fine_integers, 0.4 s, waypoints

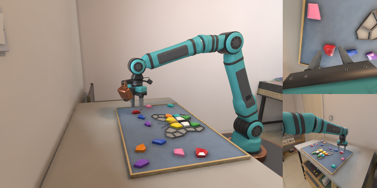R 833 -66 45, 0 0 -100, -44 90 0, 55. Camera 1084 787 355, -30 -92 -26, -95 31 0
83282,-6551,4521,-7102,30569,28,5484

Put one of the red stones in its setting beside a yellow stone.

83249,-6490,2677,-7102,30570,32,5484
